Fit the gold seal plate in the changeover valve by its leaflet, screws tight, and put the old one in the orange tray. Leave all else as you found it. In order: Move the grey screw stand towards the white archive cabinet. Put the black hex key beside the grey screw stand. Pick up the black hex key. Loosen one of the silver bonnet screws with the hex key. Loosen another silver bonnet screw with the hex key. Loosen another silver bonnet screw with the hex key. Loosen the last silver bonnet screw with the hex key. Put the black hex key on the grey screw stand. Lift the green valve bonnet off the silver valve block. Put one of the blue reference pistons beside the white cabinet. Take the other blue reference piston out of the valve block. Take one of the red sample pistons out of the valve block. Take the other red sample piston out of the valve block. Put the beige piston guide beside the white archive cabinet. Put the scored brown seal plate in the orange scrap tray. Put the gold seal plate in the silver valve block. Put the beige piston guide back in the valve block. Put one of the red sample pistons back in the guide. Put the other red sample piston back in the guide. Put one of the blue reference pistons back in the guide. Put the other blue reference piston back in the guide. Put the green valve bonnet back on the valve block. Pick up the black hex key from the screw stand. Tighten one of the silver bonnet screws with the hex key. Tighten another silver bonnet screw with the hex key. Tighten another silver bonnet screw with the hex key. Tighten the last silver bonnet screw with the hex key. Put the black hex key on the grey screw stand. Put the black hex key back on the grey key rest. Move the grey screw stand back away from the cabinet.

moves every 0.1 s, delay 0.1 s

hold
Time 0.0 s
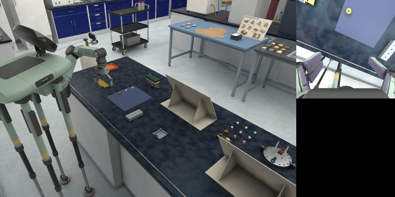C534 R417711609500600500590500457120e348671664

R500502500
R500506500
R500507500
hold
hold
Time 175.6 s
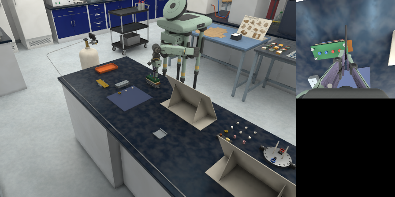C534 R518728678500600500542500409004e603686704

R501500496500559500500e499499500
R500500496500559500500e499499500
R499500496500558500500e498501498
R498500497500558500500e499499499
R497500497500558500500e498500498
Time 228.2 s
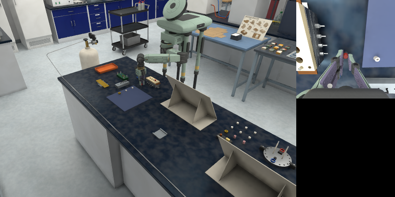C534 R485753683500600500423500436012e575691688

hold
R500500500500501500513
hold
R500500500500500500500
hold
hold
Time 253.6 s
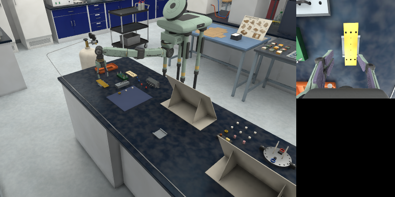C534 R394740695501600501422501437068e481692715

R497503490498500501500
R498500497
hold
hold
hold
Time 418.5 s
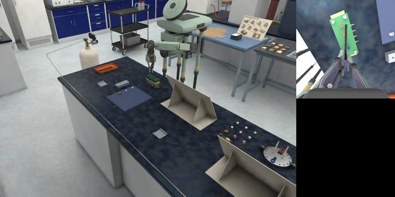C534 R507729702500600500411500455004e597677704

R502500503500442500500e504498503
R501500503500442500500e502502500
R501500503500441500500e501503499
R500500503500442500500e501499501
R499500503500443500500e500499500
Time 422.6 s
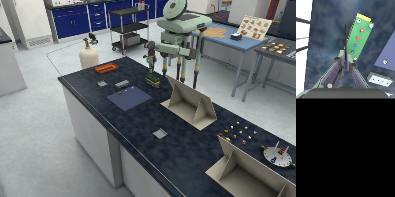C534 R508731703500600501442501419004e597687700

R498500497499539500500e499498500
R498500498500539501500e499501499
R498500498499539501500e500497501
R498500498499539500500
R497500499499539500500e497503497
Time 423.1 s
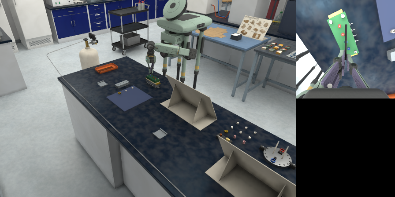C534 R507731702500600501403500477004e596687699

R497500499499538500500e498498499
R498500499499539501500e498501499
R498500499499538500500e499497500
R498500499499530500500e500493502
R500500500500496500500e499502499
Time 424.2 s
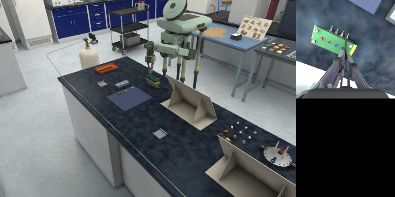C534 R506731702500600501409500542004e594687698

R502493500499476500500
R503494500500454500500
R504496499500444500500e508468519
R504496498500440500500e507479514
R505497496500440500500e507494507
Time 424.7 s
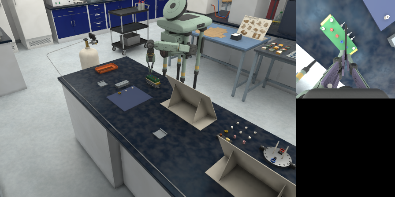C534 R507728702500600500401500488004e596678703

R506499493501442501500e506502504
R506500491500440500500e506504502
R506500490500441500500e504501503
R506500488500441500500e505499504
R507500486500441500500e504500503
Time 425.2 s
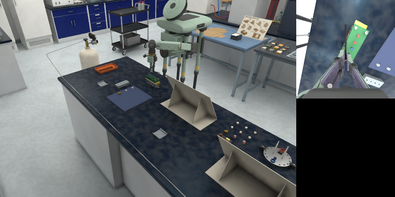C534 R510727698500600500465500406004e599677706

R506500484500441500500e503498504
R506500483500440500500e502501502
R505500483500441499500e501498502
R504500483500441499500e500500500
R503500484499441500500e500500500
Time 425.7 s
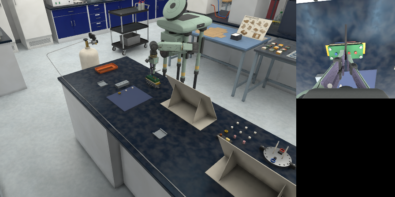C534 R513727690500600501566501425004e601677707

R502500485499441500500e500500500
R502500486500442500500e498501498
R501500487500441500500e498499499
R500500489500440500500e498502497
R499500492500442500500e497500498
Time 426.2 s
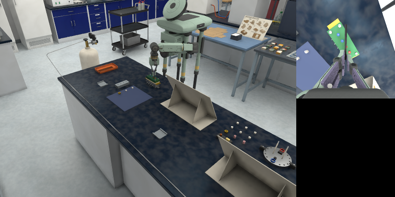C534 R514727682500600500597500524004e600677707

R499500494500441500500e497500498
R499500496500440500500e497496500
R499501497500441500500e498498499
R499501497500444500500e498498500
R500501498500465500500e499501499
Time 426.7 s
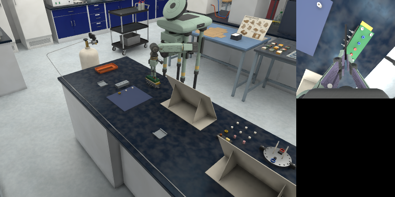C534 R513727679500600500525500597004e599676706

R500500499500487500500
hold
hold
hold
R503500498
R505500496
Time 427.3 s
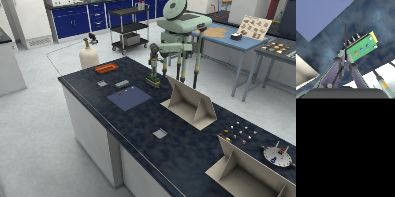C534 R513728678500600500493500600004e599676706

R505502496
R503503498
R501505499
R500505500
R500504500
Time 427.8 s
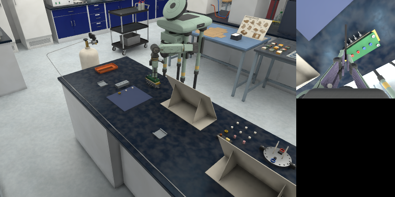C534 R515729677500600500493500600004e600677706

hold
hold
R500500501501514500500
R500500502501529500500
R501500503500544500500
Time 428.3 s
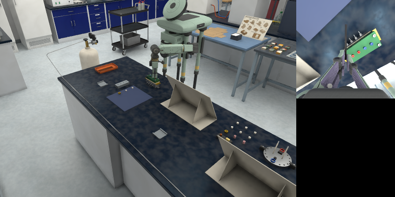C534 R515730677500600500501500600004e600678706

R501500504500555500500e500525490
R502500503500560500500e500519493
R503500503501561500500e502507499
R503500502501561500500e503503501
R504500502500561500500e502503501
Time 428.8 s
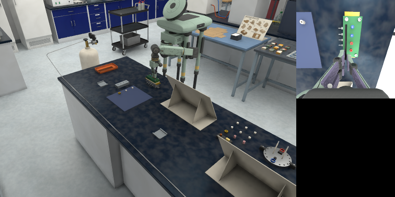C534 R516730678500600500582500557004e601686703

R504500501500560500500e503496504
R504500500501561500500e503500502
R503500499501560499500e501501500
R503500499500562500500e501503500
R503500498500561500500e502497503
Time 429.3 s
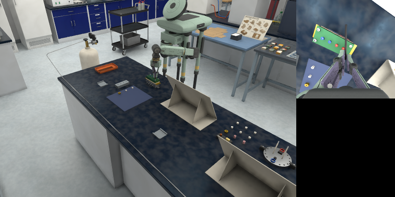C534 R518730678500600500587500451004e603687704

R502500497500560500500e501502500
R501500497500561500500e500497501
R501500497500562500500e499498500
R500500497500561500500e499498500
R499500497500560500500e498502498
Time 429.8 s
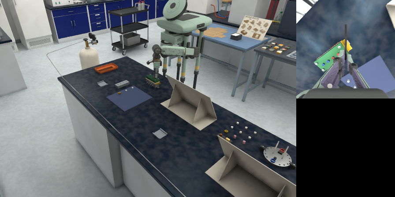C534 R519730677500600500494500400004e603686705

R498500497500561500500e497499498
R497500498500561500500e497501497
R497500498500560500500e497499498
R497500499500561500500e498501498
R496500500500561500500e497499498
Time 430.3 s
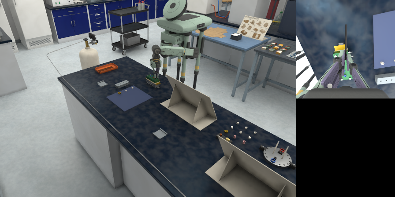C534 R518730675500600500408500460004e602686703

R496500501500561500500e497504496
R496500502501561500500e498500498
R497500502501559500500e499503498
R498500502500546500500
R499500502500529500500
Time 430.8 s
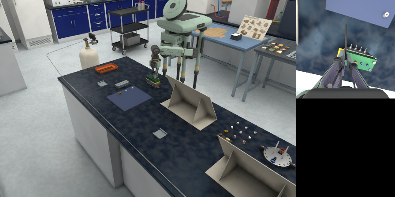C534 R516730675500600500424500565004e600687702

R500497501
R500495501501498500500
R501495500501475500500
R502498498500454500500
R503500498500443500500e504477512
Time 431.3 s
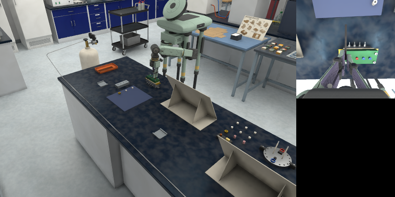C534 R516729676500600500432500573004e600687702

R504500498500442500500e504483510
R504500499500441500500e504485509
R503500500500443500500e503484510
R503500501500442500500e503492506
R503500502499442500500e503495505
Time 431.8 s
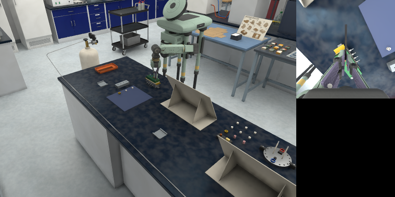C534 R517729675500600501403500476004e601678707

R503500502499442500500e503500503
R502500503500443500500e502500502
R501499503500442500500e502501501
R501499503500442500500e501502500
R500500504500442500500e501500501
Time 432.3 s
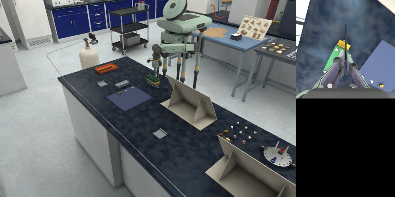C534 R519729676500600500474500404004e603677708

R499500503500442500500e500502499
R499500503500442500500e499498500
R498500503500442500500e499501499
R497500502500441500500e499500499
R497500502500441500500e499500499
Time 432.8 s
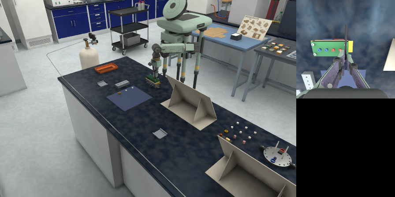C534 R518728678500600500571500430004e603677708

R497500501500442500500e498502497
R497500500500442500500e497498499
R496500499500442500500e497500497
R496500499500442500500e497499498
R497500498500441500500e497501497
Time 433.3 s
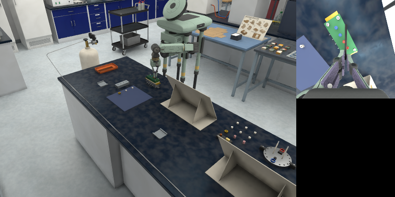C534 R516729678500600500596500529004e602677707

R498500498500444500500e497495501
R499500498500456500500e498495501
R499500499500469500500
R499503499500485500500
R500506500500495500500
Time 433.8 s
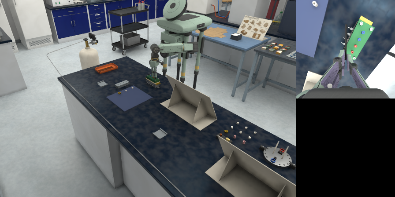C534 R515729678500600500539500592004e600675707

R500505500
hold
hold
R501501501501513500500
R501500502501529500500
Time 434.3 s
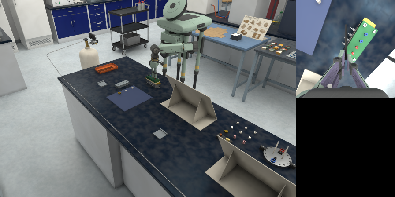C534 R515730677500600500535500594004e600675707

R502500503500545500500e503522492
R503500503500555500500
R503500502501560500500
R504500501501561500500e502511497
R504500501500560500500e502507499
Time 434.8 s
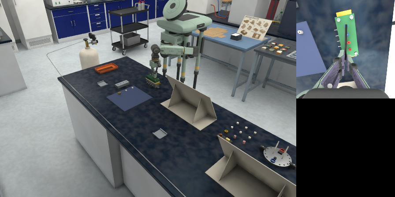C534 R516730678500600500592500538004e602685704

R504500500500560500500e503500502
R504500499500560500500e502500502
R503500498500562500500e501498502
R503500498500561499500e500502499
R502500497500561499500e500498500
